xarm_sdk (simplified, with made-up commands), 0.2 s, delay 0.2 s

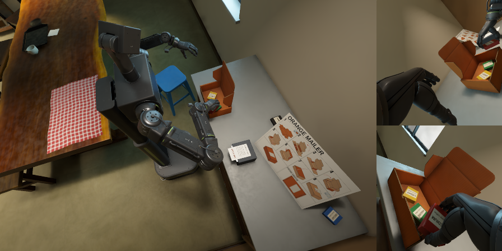R 402 -34 118, 18 11 -98, 84 49 21, 60, tips 13 3 105, 18 76 106, 3 77 105, -10 77 102, -23 73 92. L 379 350 217, 36 -25 -90, -74 52 -44, 78, tips 13 6 105, 17 -84 106, 3 -85 105, -11 -85 102, -23 -84 88. Base. Camera 235 -609 1119, -1 45 -89, 96 -26 -14
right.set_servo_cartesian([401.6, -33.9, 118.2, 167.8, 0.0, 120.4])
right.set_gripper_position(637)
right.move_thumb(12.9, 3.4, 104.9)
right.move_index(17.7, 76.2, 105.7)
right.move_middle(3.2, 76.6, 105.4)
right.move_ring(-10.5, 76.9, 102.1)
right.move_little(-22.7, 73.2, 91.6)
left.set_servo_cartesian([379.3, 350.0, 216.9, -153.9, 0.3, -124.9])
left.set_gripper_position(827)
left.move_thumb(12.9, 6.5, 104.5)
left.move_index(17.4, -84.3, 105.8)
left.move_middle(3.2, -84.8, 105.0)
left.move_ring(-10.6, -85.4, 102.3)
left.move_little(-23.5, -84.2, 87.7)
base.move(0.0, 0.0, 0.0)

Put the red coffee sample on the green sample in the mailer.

right.set_servo_cartesian([433.6, 30.9, 93.6, 173.2, 0.1, 114.6])
right.set_gripper_position(482)
right.move_thumb(13.2, 26.2, 102.9)
right.move_index(17.4, 64.3, 105.8)
right.move_middle(3.3, 70.4, 105.2)
right.move_ring(-10.8, 73.5, 102.3)
right.move_little(-22.8, 73.2, 91.6)
left.set_servo_cartesian([379.5, 351.1, 216.4, -153.8, 0.3, -124.9])
left.set_gripper_position(832)
left.move_thumb(13.1, 6.8, 104.6)
left.move_middle(3.3, -85.2, 105.8)
left.move_ring(-10.6, -85.6, 102.2)
left.move_little(-23.5, -84.4, 87.6)
base.move(0.1, 0.0, 0.0)
